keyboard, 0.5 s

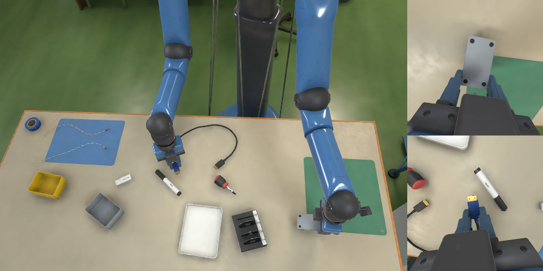R -204 1011 464, 3 99 -12, -96 0 -29, 19. L 278 1039 250, 1 100 5, 15 -5 99, 50. Base. Camera 1100, -9 87 49, 100 10 0

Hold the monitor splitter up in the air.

R> x19 L> d13 r26 w40 k3 q2 l26 x10
